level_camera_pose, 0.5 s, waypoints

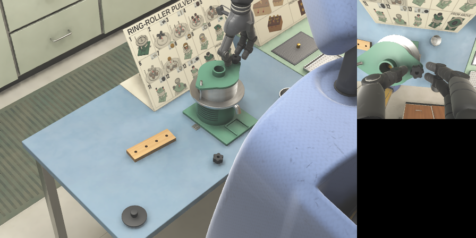R 199 1147 1416, 0 100 0, 70 1 71, 42, tips 0 -33 177, 15 32 178, -15 31 179. Base. Camera 1360, 1 71 70, 100 -1 0
R550787604500600500570501571042t500500500i500500500m500500500 B500500500

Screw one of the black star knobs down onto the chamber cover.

R550787604500600500570500571025t500509500i500491500m500489499
